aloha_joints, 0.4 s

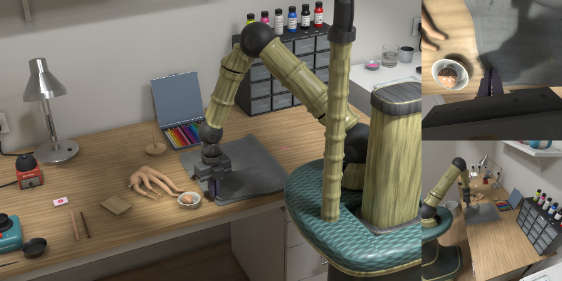R joints -31 47 18 117 -37 22 71, 364 307 24, 0 0 -100, 14 -99 0, 4. Torso joints 624. Camera -996 782 1050, 82 -29 -50, -36 -93 -6
[-0.550, 0.812, 0.315, 2.049, -0.651, 0.376, 1.242, 0.04, 0.624]

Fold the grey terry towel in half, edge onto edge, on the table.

[-0.535, 0.794, 0.330, 2.054, -0.641, 0.392, 1.229, 0.06, 0.624]
